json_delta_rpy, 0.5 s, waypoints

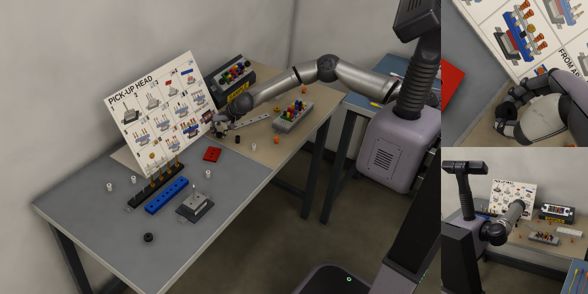R 642 63 874, 0 0 -100, 99 15 0, 18, tips 13 23 104, 20 53 105, 5 54 105, -8 34 53. Base. Camera -160 941 1833, 51 -56 -65, -74 -67 0

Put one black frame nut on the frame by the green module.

{"arm": {"position": {"x": -41.4, "y": -62.6, "z": 60.1}, "rotation": {"roll": 0.0, "pitch": -0.1, "yaw": 7.5}, "grip": 0.04, "thumb": {"thumb_x": 1.8, "thumb_y": 19.0, "thumb_z": -6.5}, "index": {"index_x": -2.2, "index_y": -11.0, "index_z": -3.4}, "middle": {"middle_x": 0.0, "middle_y": -10.1, "middle_z": -4.1}, "ring": {"ring_x": 0.0, "ring_y": 0.0, "ring_z": -3.4}}, "base": {"forward": -0.4, "left": -0.6, "turn_left": 0.0}}
